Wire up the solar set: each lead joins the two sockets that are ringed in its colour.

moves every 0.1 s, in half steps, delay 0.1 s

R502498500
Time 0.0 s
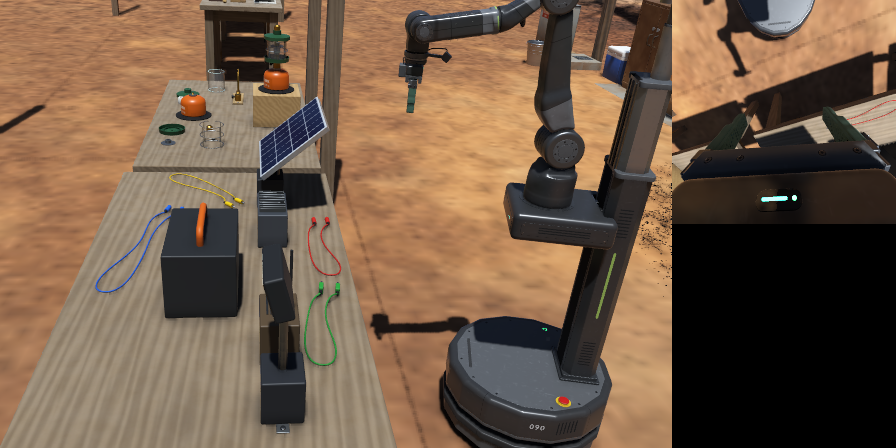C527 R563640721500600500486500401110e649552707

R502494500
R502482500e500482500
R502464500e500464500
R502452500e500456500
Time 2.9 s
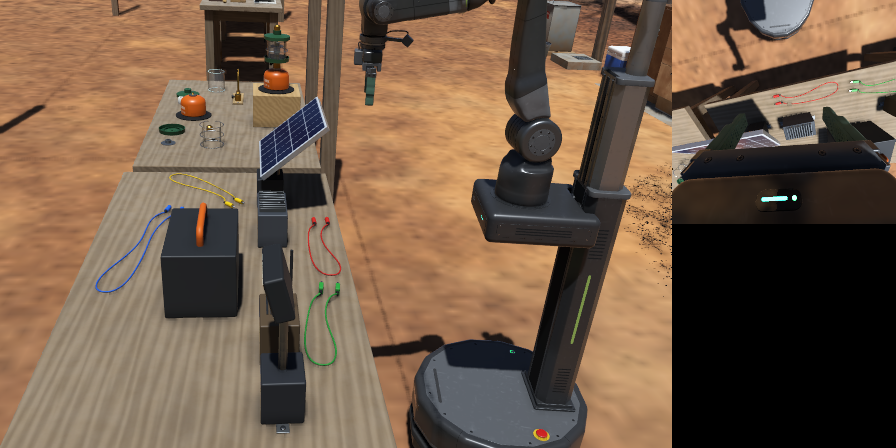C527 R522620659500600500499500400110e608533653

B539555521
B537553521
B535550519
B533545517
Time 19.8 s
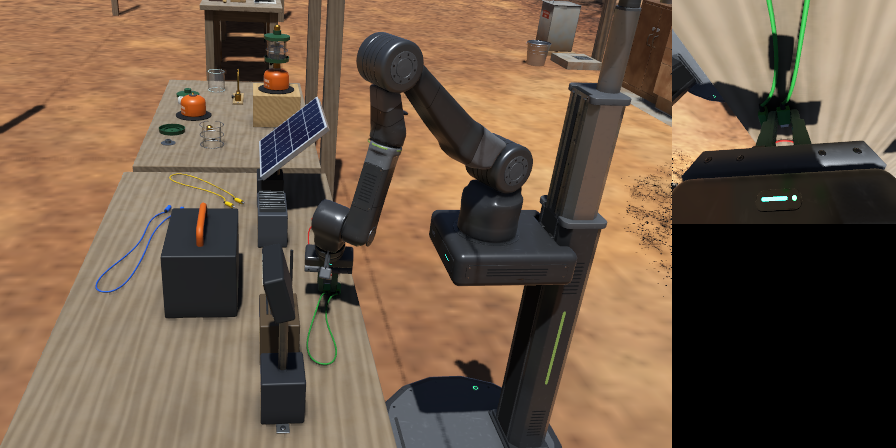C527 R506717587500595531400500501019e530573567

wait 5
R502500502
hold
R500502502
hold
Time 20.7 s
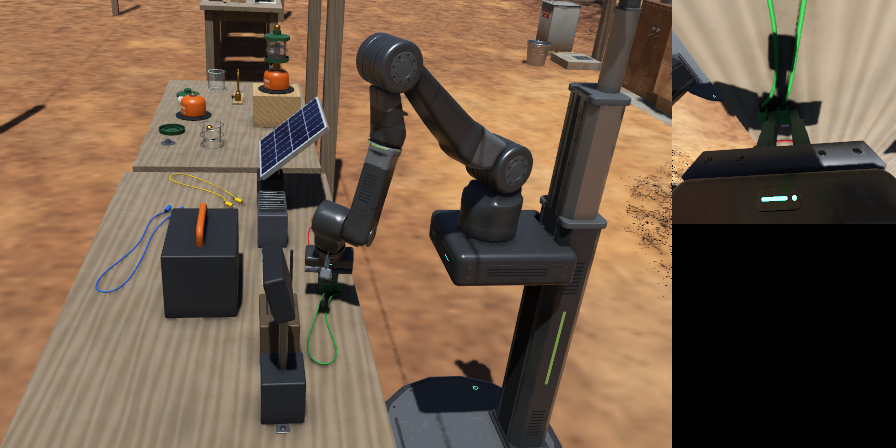C527 R506717587500595531400500501017e529573567

hold
R498488498500494500491
R492472494500484500491
R475460481500464500491
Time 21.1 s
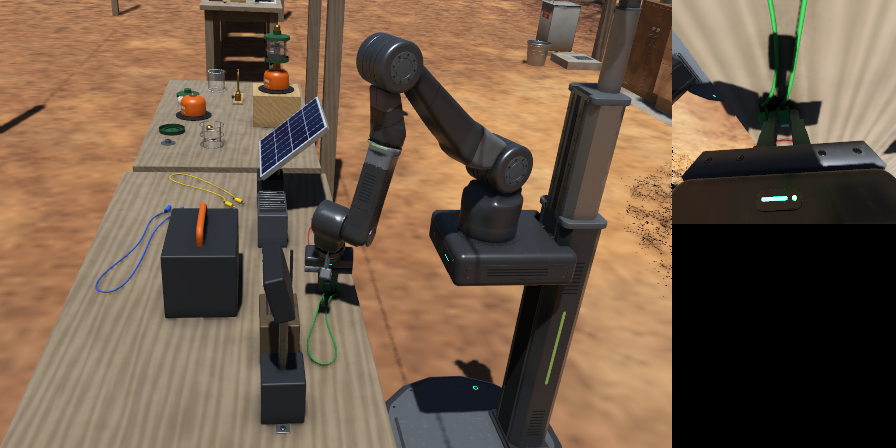C527 R505716587499595531400500497017e531571568

R457456466498444500500
R438448448496428500500
R430440439496418498500
R428436437496416498500
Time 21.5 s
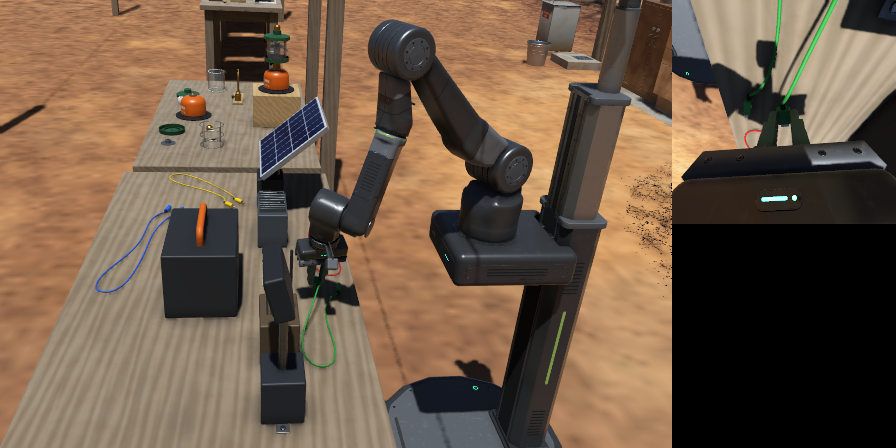C527 R495706578487596526411500454017e538564569

R430436437494416496500
R436438438496414496500
R444442440498414496500
R452446444498414496500
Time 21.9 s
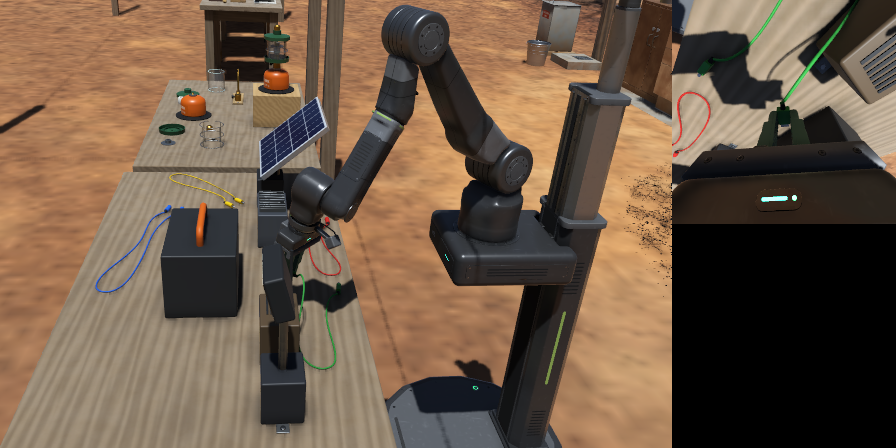C527 R480692564477597511456500410017e542559572

R460452448500412498500
R470464453500412500500
R476474455500412500500
R474486455500414500500
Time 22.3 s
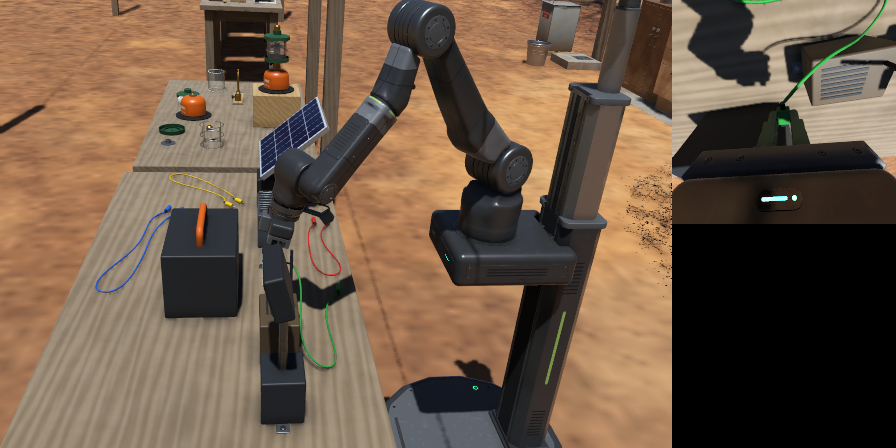C527 R472683552476597495519500402017e544557573

R470496455500414500500
R466504453500412500500
R464508451498412502500
R466510449496414502500
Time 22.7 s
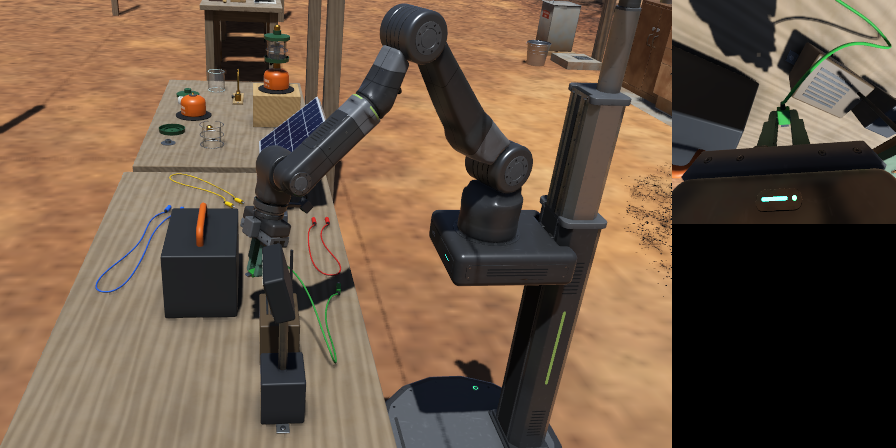C527 R464683542484597482574500433017e537563572

R470514451496414502500
R478518453498412502500
R484522453498412500500
R492524454496414500500
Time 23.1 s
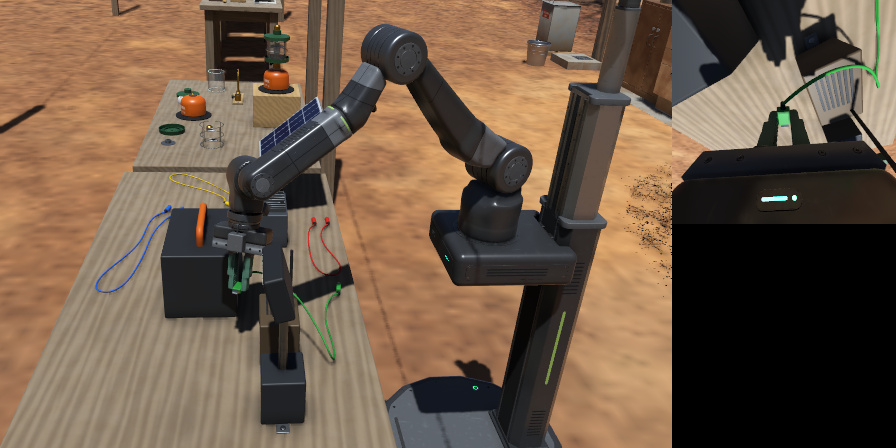C527 R458687531498597474600500492017e528574567

R498530460496414500500
R503534470496414500500
R505538482498414500500
R508542496498414500500
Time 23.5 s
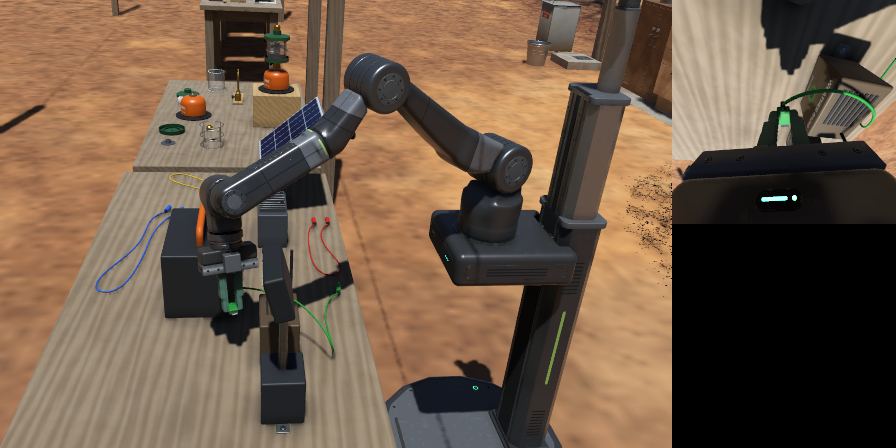C527 R458694523515596476585500553017e522588562

R508544506498414500500
R509542516500414500500
R507538522500416500500
R505530522500424500500
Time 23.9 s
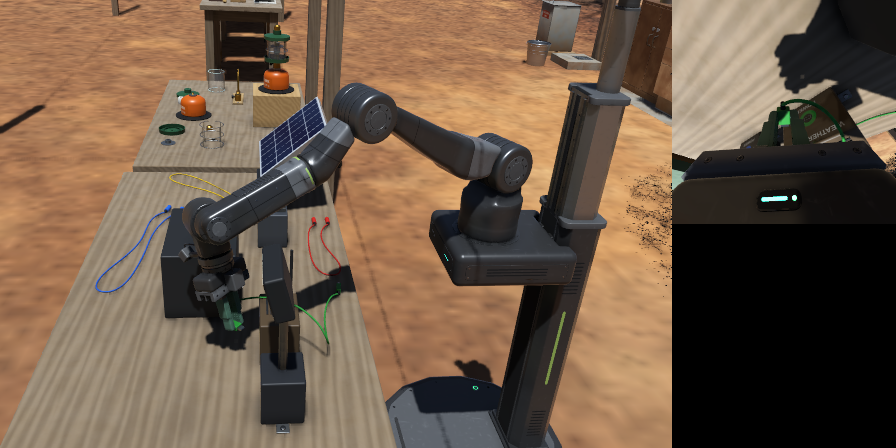C527 R459704524527596490535500594017e518600557

R503522520500436500500
R505512514500454500500
R506504510500470500500
R510500506500486502500
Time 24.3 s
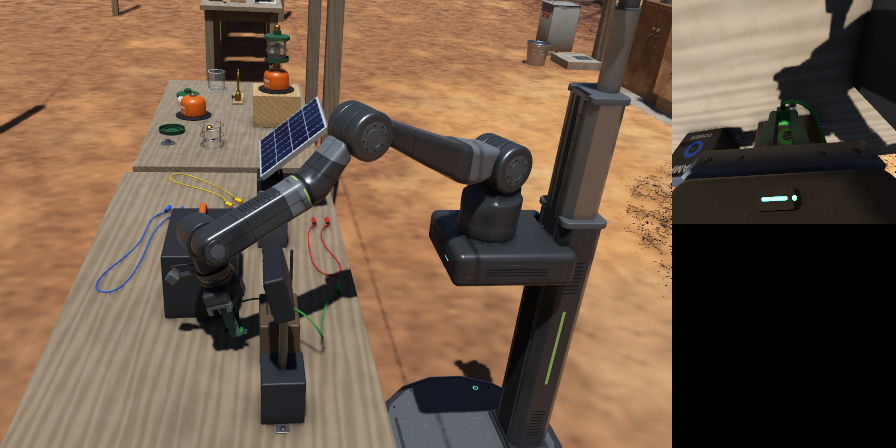C527 R460708527529596502494500600017e518605555

R514498503
R510498502498500500500
R504498502
R500498502500500500500
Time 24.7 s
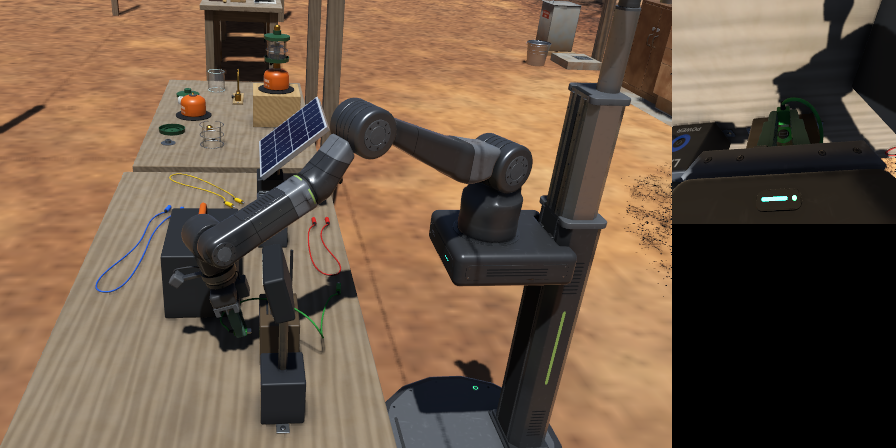C527 R462708528529596503490500599017e518603555

hold
hold
hold
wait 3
R508494500500498496500
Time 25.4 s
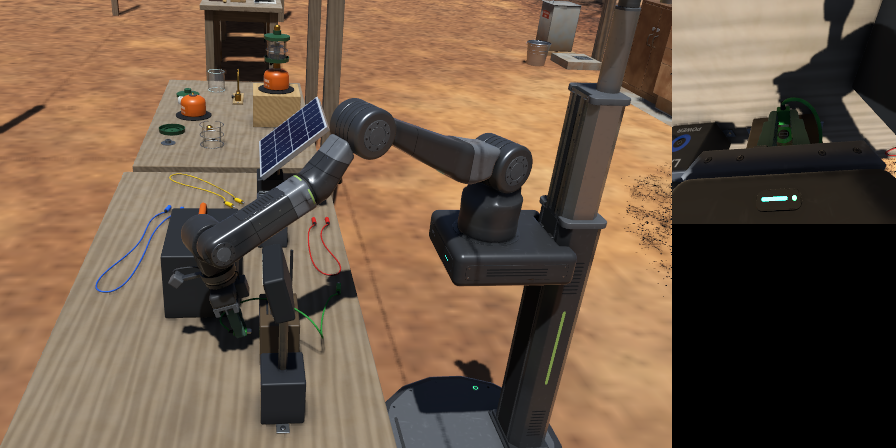C527 R461708528528596503490500599017e518603555

R514492495500498492500
R518494497500500492500
R518498501
R516498503
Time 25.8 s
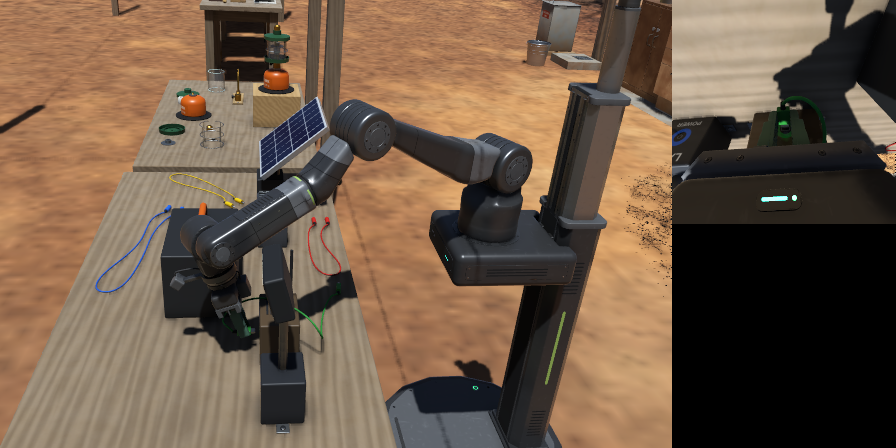C527 R464708527533594504489500599017e519603554

R514498503
R514498503
R516496503
R518496503502500500500
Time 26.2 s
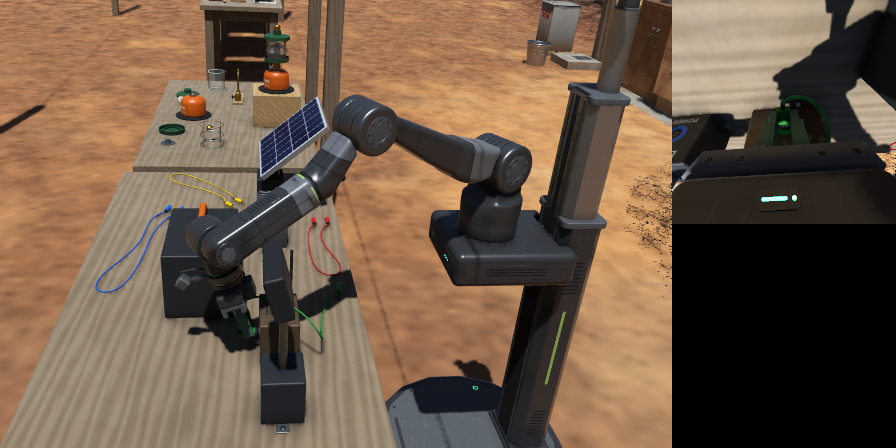C527 R466708527532595503489500599017e520600554

R522496505504500498500
R524496505500500496500
R528496505496500494500
R532498507500500492500
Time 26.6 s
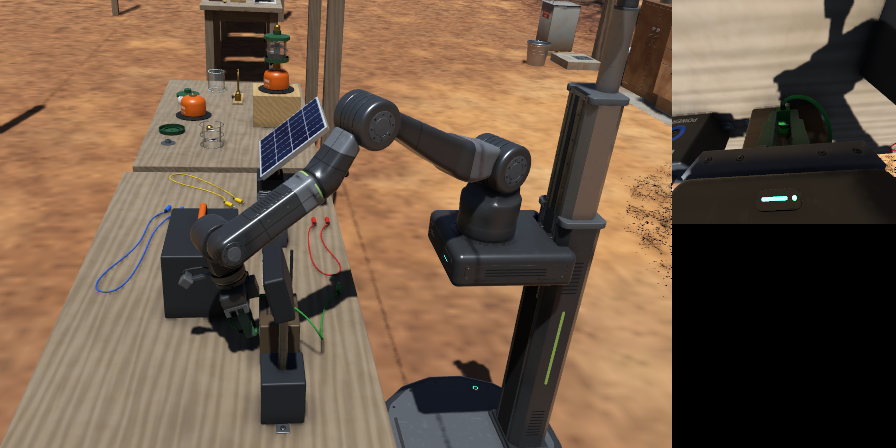C527 R467708527529596502490501599017e521597555

R532498507506498492500
R528498505502498492500
R528498505498500490500
R520498503
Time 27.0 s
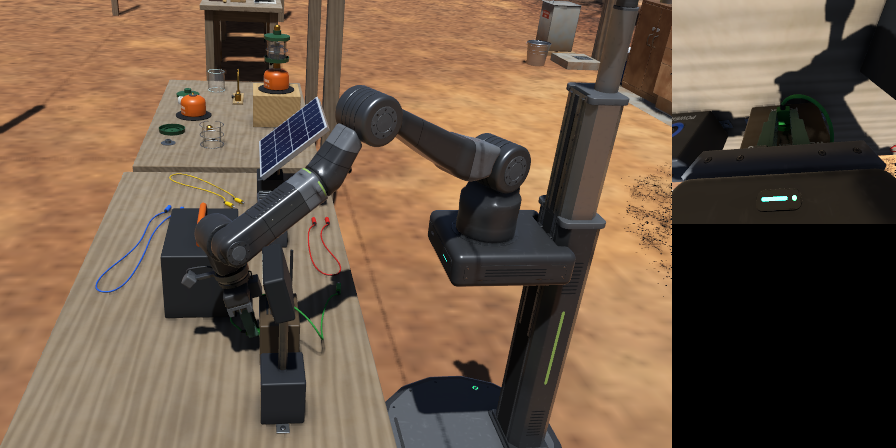C527 R468708527528596502489501599017e522595555

R510498504504500490500
R506498504
R502498502
hold
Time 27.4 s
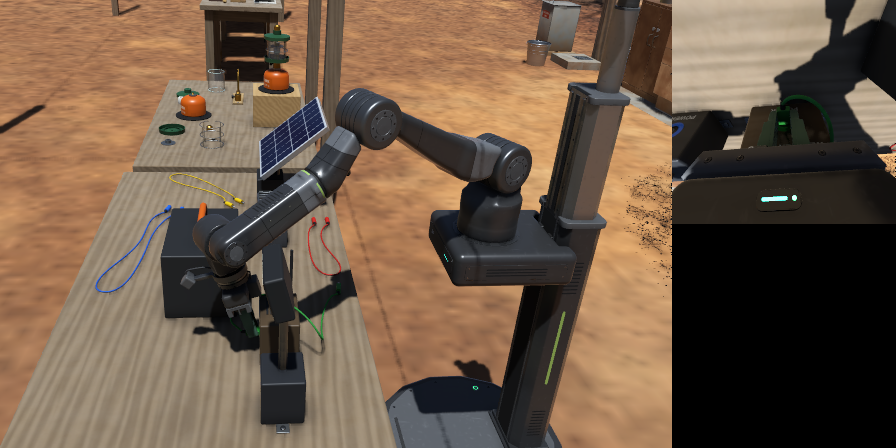C527 R468708527531595503489500599017e521598554

hold
R500498502500500500500
hold
hold
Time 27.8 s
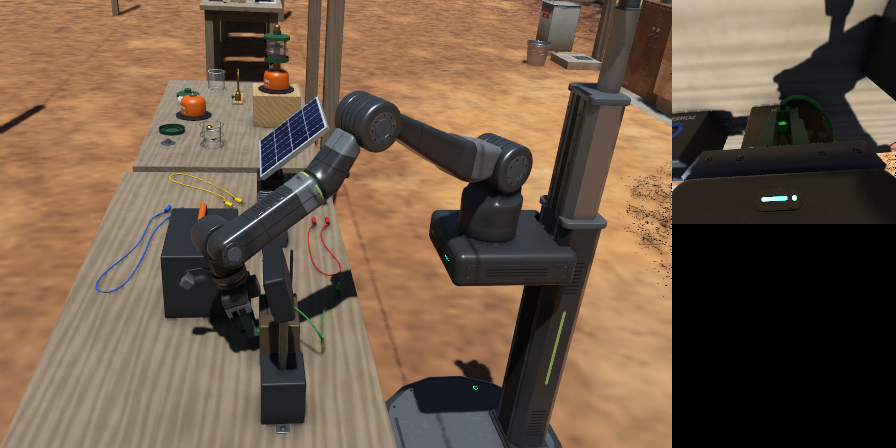C527 R468708527531595504489500599017e521599554

hold
R500498502
hold
R500498502
hold
R500498502500500500518
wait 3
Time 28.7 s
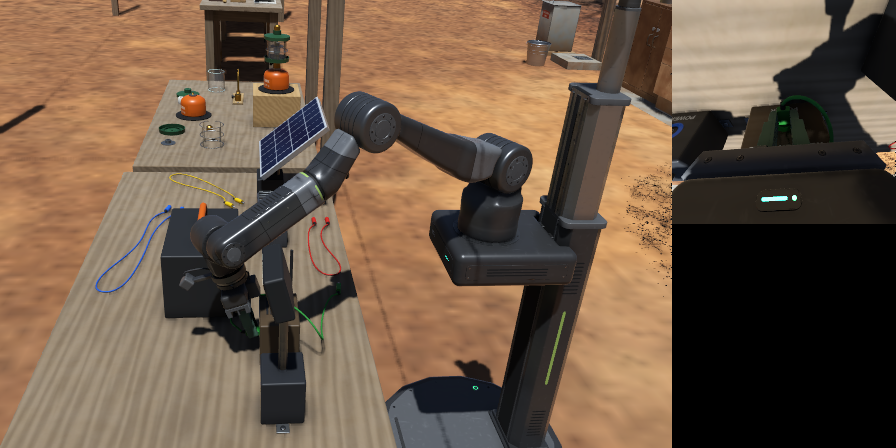C527 R468708527532595504489500599017e520599554

hold
hold
hold
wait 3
R504498502500500498500
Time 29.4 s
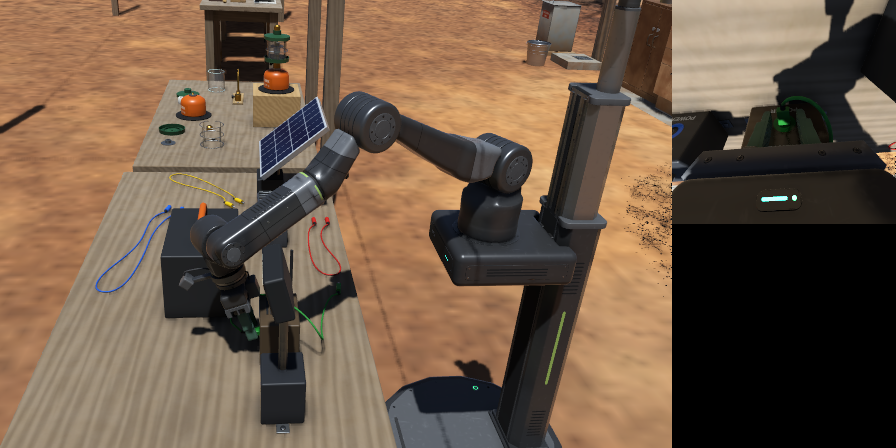C527 R468708527531595504489500599035e520599554

hold
hold
R500494502500500500485
R498476502
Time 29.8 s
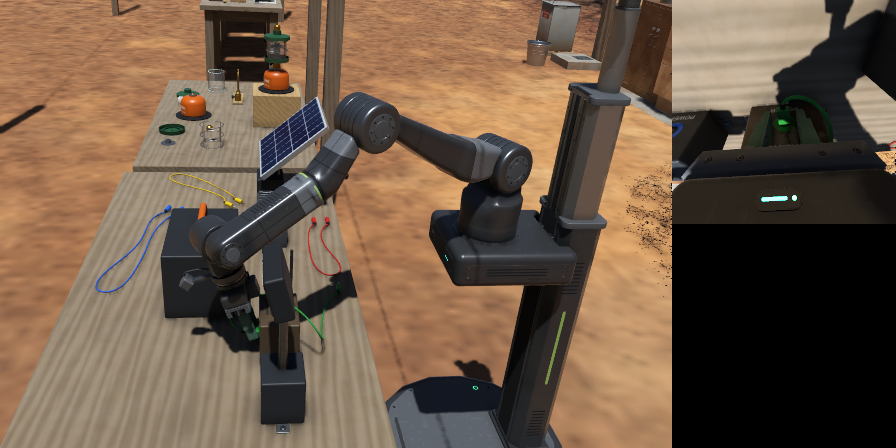C527 R468708527533594504489500599035e520600554

R494452502
R492428502
R488410500
R484390499
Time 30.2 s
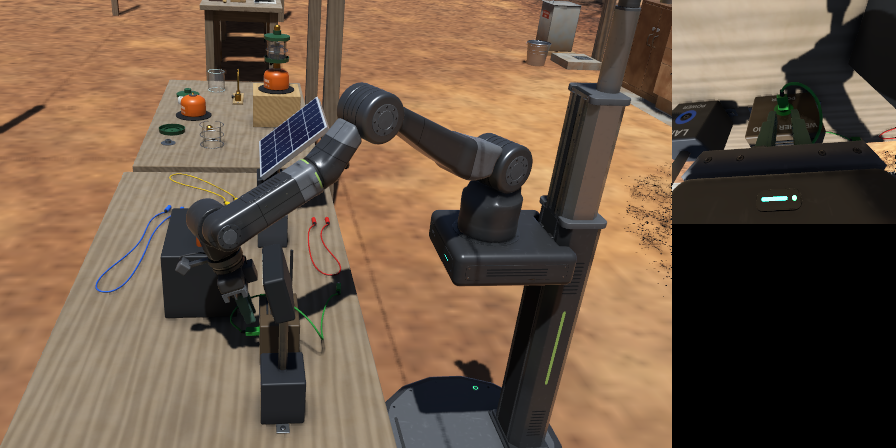C527 R466694527532595504489500599020e522593556

R486386501498506500500
R494416502496528500500
R504454504496550502500
R514486509496568506500
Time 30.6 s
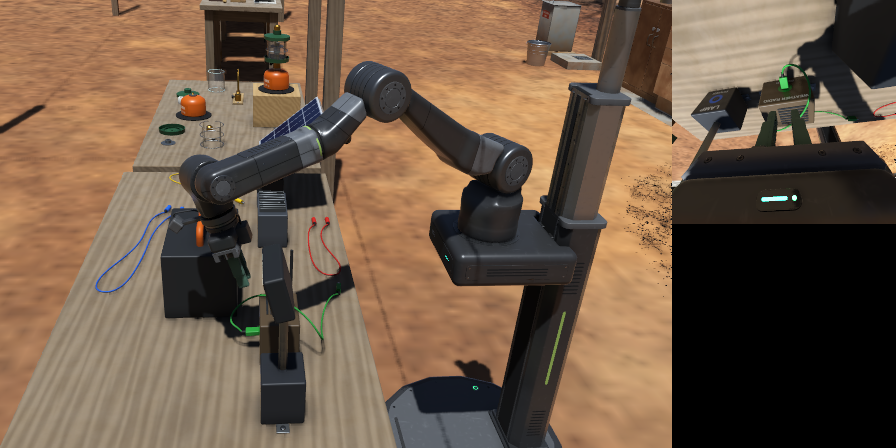C527 R464676527531595496508502600020e525583561

R521500515494578506500
R527506521494582508500
R527508525496582508500
R529508527498582508500
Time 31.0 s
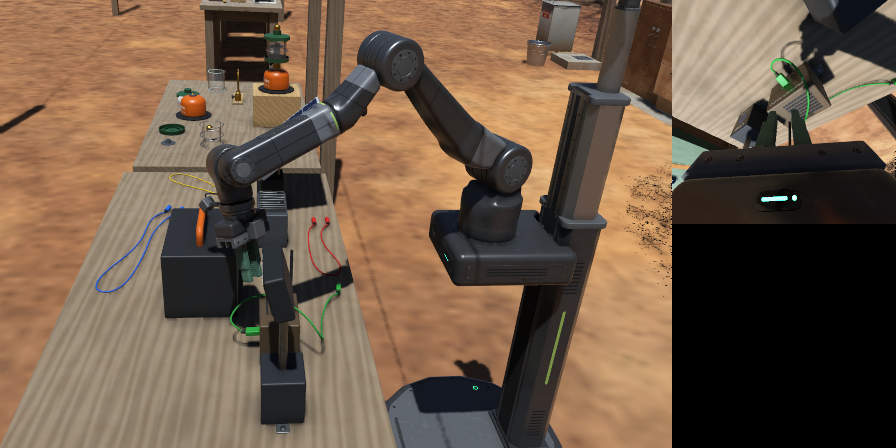C527 R469677531517596477563507577020e532569569

R529508531500582508500
R531508533500582508500
R531510537500584508500
R532510539502584508500
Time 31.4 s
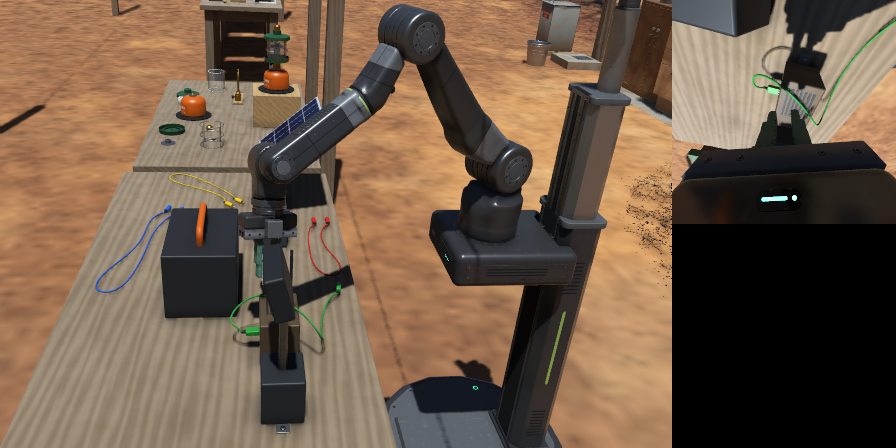C527 R475680538495596473596512526020e542558574

R532510541504582508500
R532510541506580506500
R532510543506576506500
R530510543506574504500
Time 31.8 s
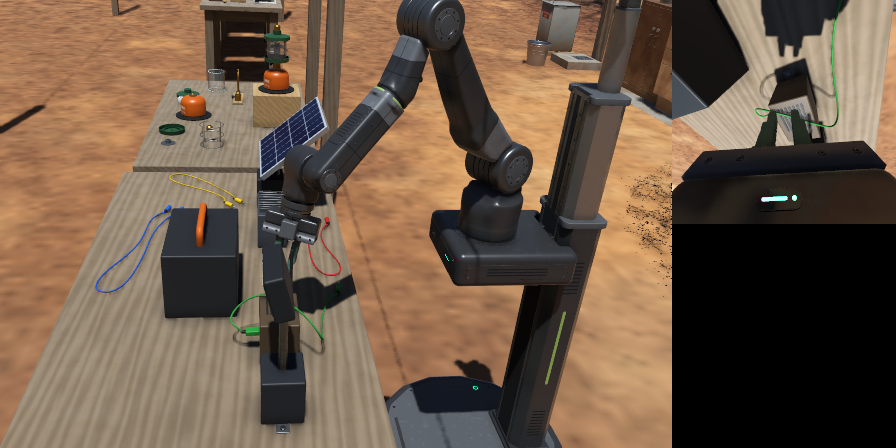C527 R482682547477596485593517468020e549553573

R530510543506574504500
R532510545508576504500
R534510549508582502500
R534512553508584500500
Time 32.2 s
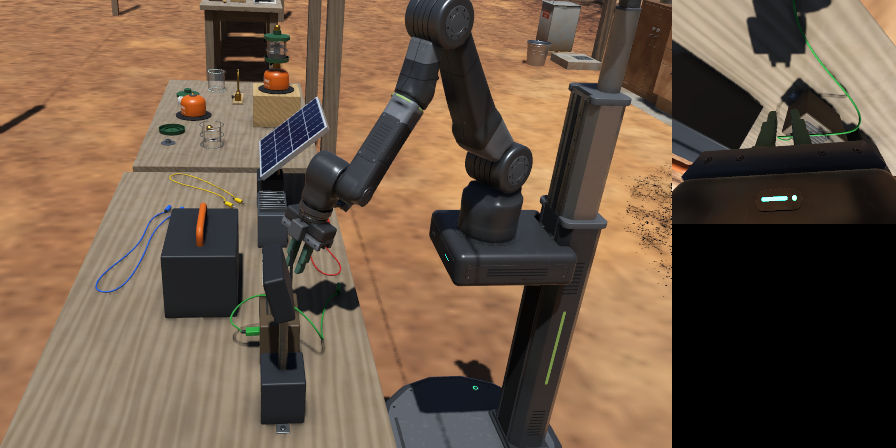C527 R488685556473596505561522424020e552552571

R534514555508584498500
R534514553508584498500
R536514553508586496500
R536516551508586494500
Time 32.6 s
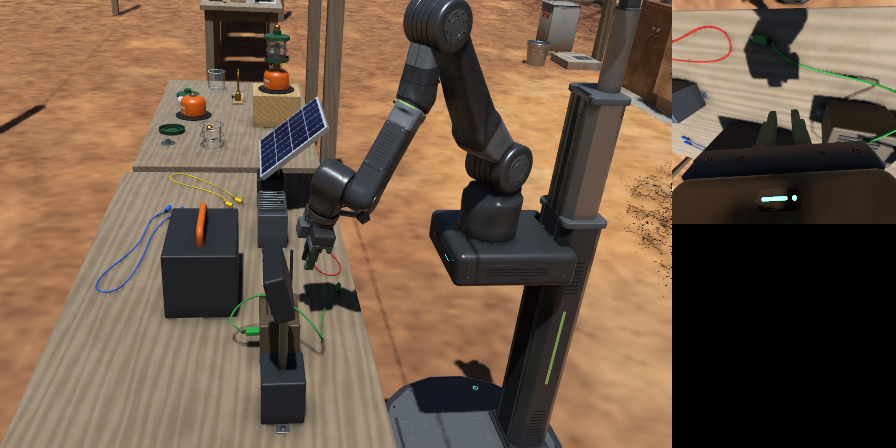C527 R495688567485596525506526404020e550554570

R534518549506584492500
R534522547504582492500
R532524545504584492500
R534530541504584490500
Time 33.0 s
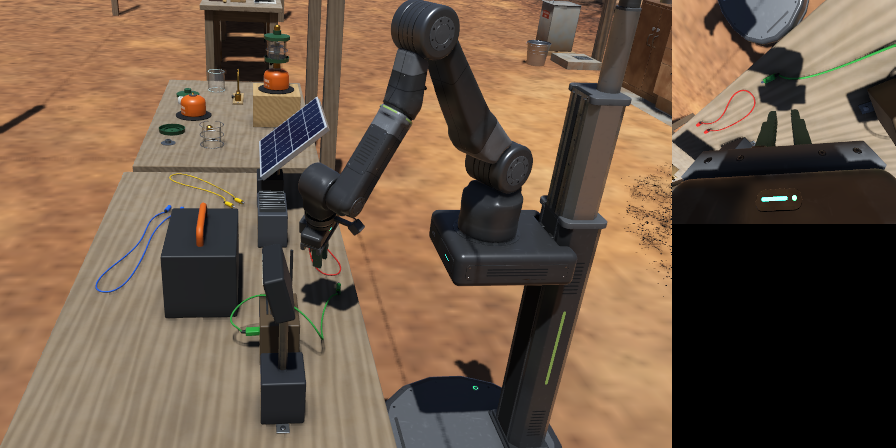C527 R502693577509595531449531420020e543558571

R531534537500584490500
R531536533498582490500
R529538529498582490500
R525534523498578492500
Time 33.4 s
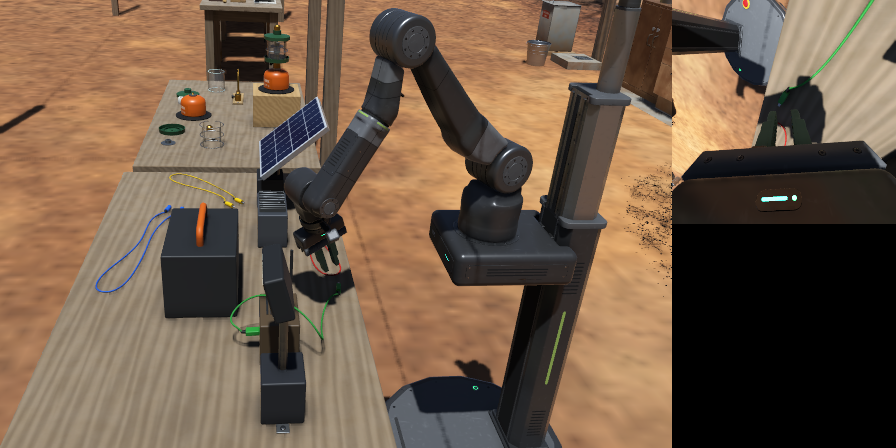C527 R509701584532593517414536464020e533564577

R517528515498568494500
R512520508498552496500
R508514504498536496500
R504510502498522498500
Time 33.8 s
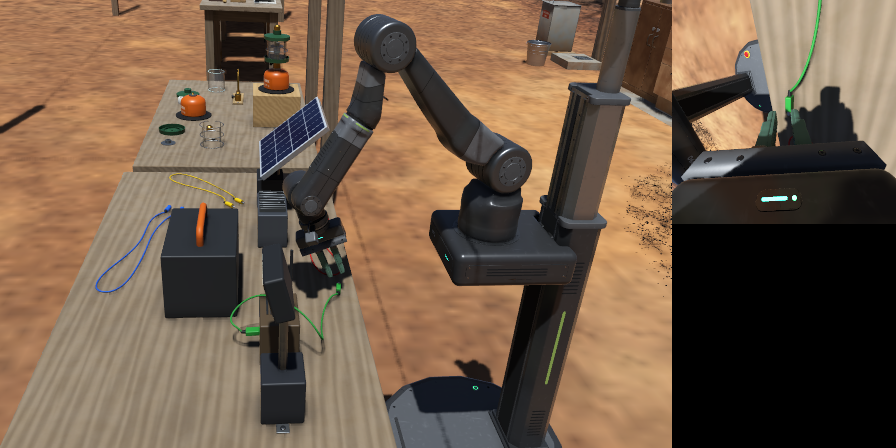C527 R511706587540592501408540501020e527568583

R502510500
R502508500
hold
hold
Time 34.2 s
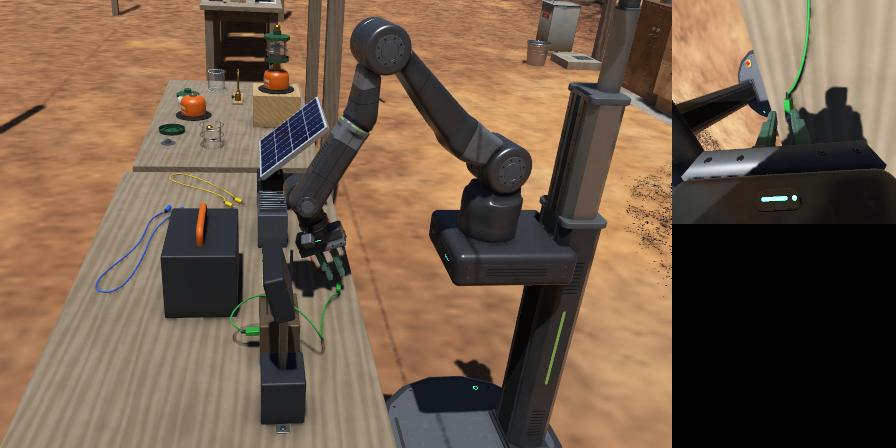C527 R511708586540592499408540504020e526569583

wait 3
R500506502
R500514502
R498522502
R498526502500500502500
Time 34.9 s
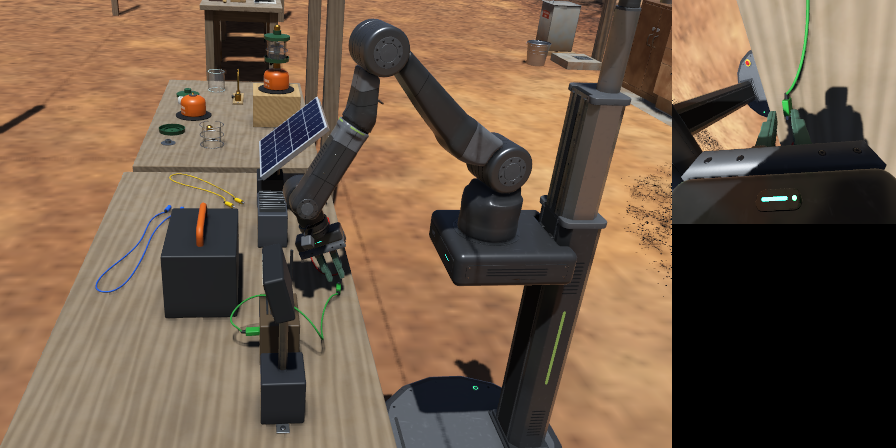C527 R511710587540592499408540504020e524571583

R500524502
R502518500
R500512500
R500508500
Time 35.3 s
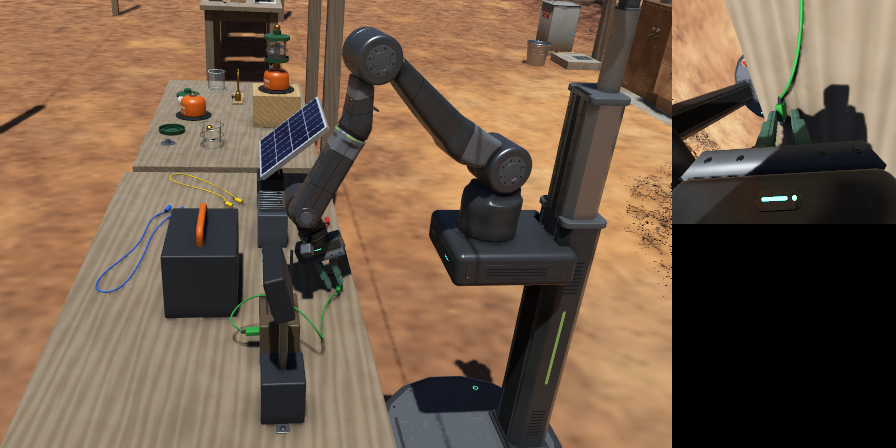C527 R511715587539592499408539504020e522574582

R502504502
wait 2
R506504502
R510504502
R514504501
